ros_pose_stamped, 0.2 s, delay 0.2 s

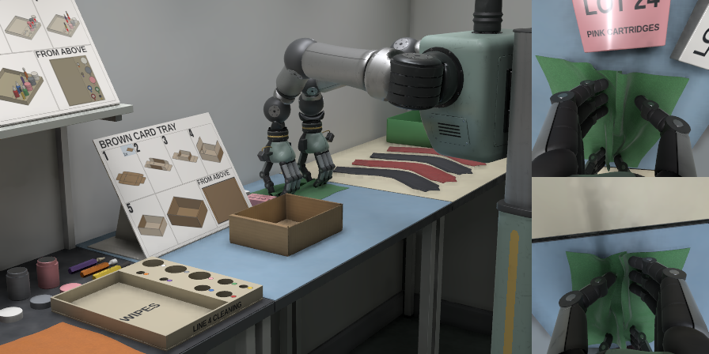R 672 -80 17, -5 -1 -100, -98 -17 5, 19, tips 0 -16 143, 23 20 146, 0 20 147, -23 20 146. L 653 81 19, -4 0 -100, 98 17 -4, 38, tips 0 30 145, 23 -26 147, 0 -26 147, -23 -25 147. Base. Camera -1010 1658 646, 71 -65 -25, -68 -74 -1
right_pose: {position: {x: 0.6725, y: -0.0803, z: 0.0174}, orientation: {x: 0.765, y: -0.644, z: -0.016, w: 0.021}}
right_gripper: {position: 0.0187}
right_thumb: {thumb_x: 0.0000, thumb_y: -0.0162, thumb_z: 0.1430}
right_index: {index_x: 0.0230, index_y: 0.0204, index_z: 0.1461}
right_middle: {middle_x: 0.0000, middle_y: 0.0202, middle_z: 0.1465}
right_ring: {ring_x: -0.0230, ring_y: 0.0200, ring_z: 0.1465}
left_pose: {position: {x: 0.6533, y: 0.0805, z: 0.0191}, orientation: {x: -0.643, y: -0.766, z: 0.012, w: 0.014}}
left_gripper: {position: 0.0384}
left_thumb: {thumb_x: 0.0000, thumb_y: 0.0303, thumb_z: 0.1449}
left_index: {index_x: 0.0230, index_y: -0.0258, index_z: 0.1467}
left_middle: {middle_x: 0.0000, middle_y: -0.0258, middle_z: 0.1466}
left_ring: {ring_x: -0.0230, ring_y: -0.0254, ring_z: 0.1466}
base: {forward: 0.0000, left: 0.0000, turn_left: 0.000}

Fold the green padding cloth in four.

right_pose: {position: {x: 0.6703, y: -0.0806, z: 0.0146}, orientation: {x: 0.765, y: -0.643, z: -0.017, w: 0.021}}
right_gripper: {position: 0.0256}
right_thumb: {thumb_x: 0.0000, thumb_y: -0.0233, thumb_z: 0.1450}
right_index: {index_x: 0.0230, index_y: 0.0205, index_z: 0.1471}
right_middle: {middle_x: 0.0000, middle_y: 0.0202, middle_z: 0.1470}
right_ring: {ring_x: -0.0230, ring_y: 0.0197, ring_z: 0.1465}
left_pose: {position: {x: 0.6486, y: 0.0807, z: 0.0144}, orientation: {x: -0.643, y: -0.766, z: 0.017, w: 0.020}}
left_gripper: {position: 0.0274}
left_thumb: {thumb_x: 0.0000, thumb_y: 0.0248, thumb_z: 0.1448}
left_index: {index_x: 0.0230, index_y: -0.0211, index_z: 0.1465}
left_middle: {middle_x: 0.0000, middle_y: -0.0212, middle_z: 0.1463}
left_ring: {ring_x: -0.0230, ring_y: -0.0217, ring_z: 0.1464}
